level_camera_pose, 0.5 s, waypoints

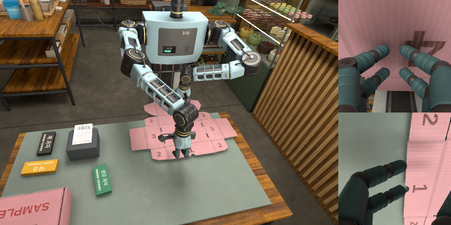R 91 682 498, 0 100 0, -22 0 98, 69, tips 19 7 123, 19 92 115, -19 92 115, -19 7 119. L 121 750 914, -4 98 18, -97 1 -23, 12, tips 19 14 131, 19 -15 131, -19 -15 131, -19 15 131. Base. Camera 776, 5 67 74, 100 -7 0
R523671374500600500478500598069t500500500i500500500m500500500r500500500 L530688478496598518403501477012t500500500i500500500m500500500r500500500 B500500500

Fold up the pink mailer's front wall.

R523670375500600500477500597068m500500501 L530692478496598517403500477013
